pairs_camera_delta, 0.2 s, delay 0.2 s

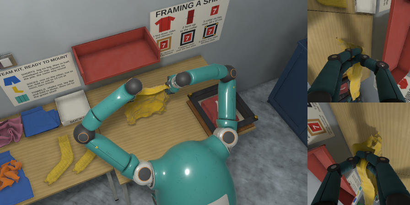R 77 -86 1490, -24 8 97, 7 100 -7, 0, tips 0 -2 142, 12 2 144, -12 7 146. L -138 -40 1403, -23 12 97, -24 -97 6, 0, tips 0 -1 141, 12 -3 144, -12 -3 144. Base. Camera 1491, 1 -59 -81

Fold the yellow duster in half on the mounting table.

R: position x=-1 y=-12 z=-16 rotation rx=+1.5 ry=-0.3 rz=-9.9 thumb thumb_x=+0 thumb_y=+16 thumb_z=-9 index index_x=+0 index_y=-12 index_z=-6 middle middle_x=+0 middle_y=-17 middle_z=-8 | L: position x=-4 y=+6 z=+2 rotation rx=-0.2 ry=+0.2 rz=+2.1 thumb thumb_x=+0 thumb_y=-14 thumb_z=-9 index index_x=+0 index_y=+13 index_z=-7 middle middle_x=+0 middle_y=+14 middle_z=-7 | base forward=+0 left=+0 turn_left=+0.0
